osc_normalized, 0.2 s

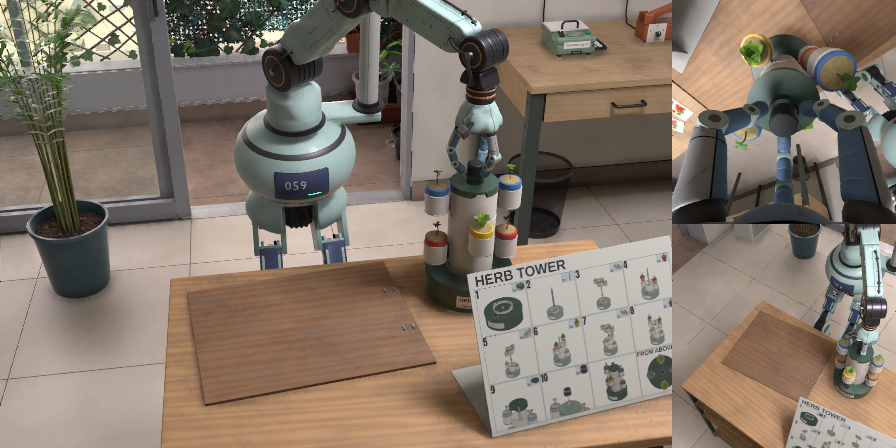R 517 319 318, 0 0 -100, -92 -38 0, 42, tips 0 -29 146, 25 14 147, -25 15 146. Base. Camera 2030 -200 1142, -85 12 -52, 16 99 -2

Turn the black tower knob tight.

[0.000, 0.000, 0.000, 0.000, 0.000, 0.007, 0.41, 0.000, 0.000, 0.000, 0.000, 0.000, 0.000, 0.000, 0.000, 0.000, 0.000, 0.000, 0.000]
